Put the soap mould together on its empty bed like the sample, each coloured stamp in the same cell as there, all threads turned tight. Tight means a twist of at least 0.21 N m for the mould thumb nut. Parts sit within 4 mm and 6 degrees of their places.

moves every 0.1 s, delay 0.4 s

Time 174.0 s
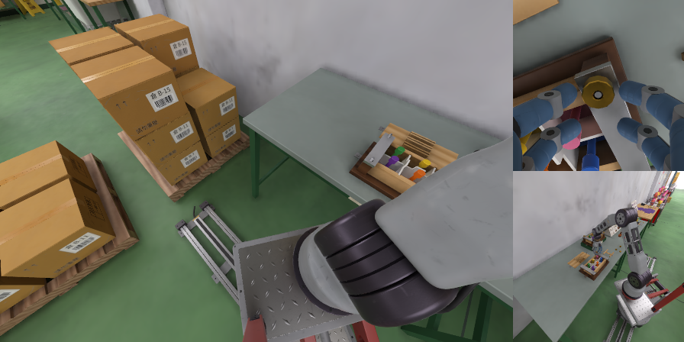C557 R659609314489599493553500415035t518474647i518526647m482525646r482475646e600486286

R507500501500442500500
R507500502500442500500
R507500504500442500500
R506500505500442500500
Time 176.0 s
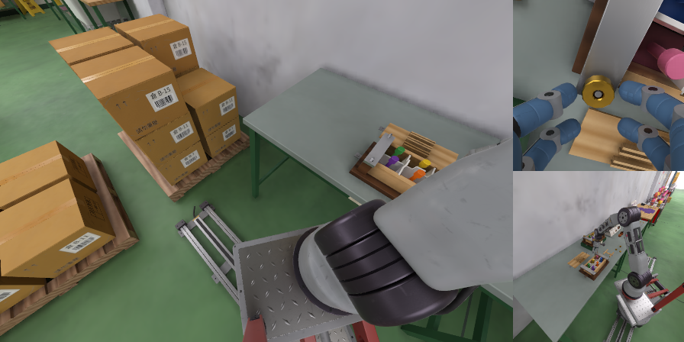C557 R664609321504599511407499536035t518474647i518526647m482525646r482475646e597484284

R500500500500502500500t500505500m500495500r500505500
Rt500505500i500496500m500495500r500505500
R500500500500503500500t500501500i500499500m500499500r500501500
R502500499500511500500t500508497i500490496m500491497r500509497
R503500498500521500500t500514495i500481493m500483493r500517493
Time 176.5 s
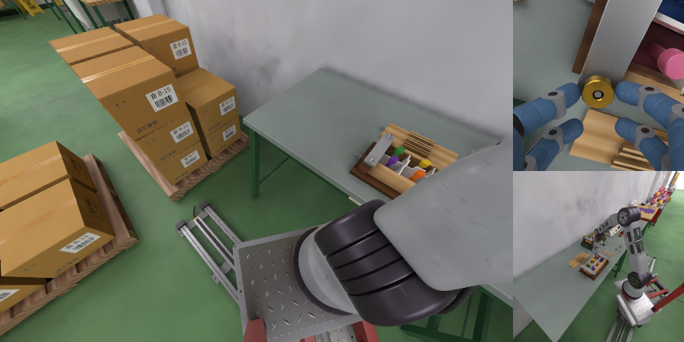C557 R664609321504599511407499536026t518479647i518521646m482521646r482479646e597484284

R503500497500535500500t501518492i500475489m500477489r500523489
R504499496500546500500m500483492r500517492
R504500495500551500500t501518492i500474489m500487494
R503500494500551500500
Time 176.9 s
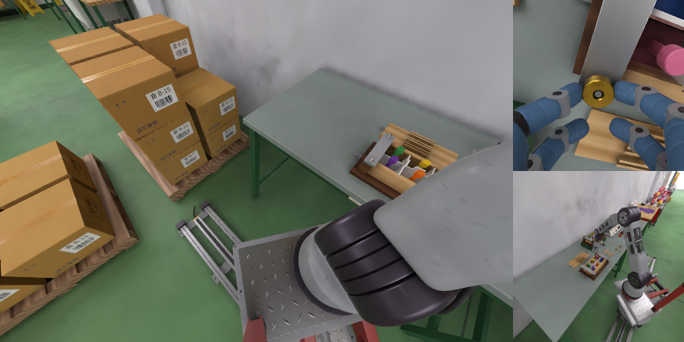C557 R665609320505599510412500548022t518482647i518520647m482514645r482486645e597483284

R502499493500551500500
R500499493500552500500
R499500493500553500500
R498500494500554500500
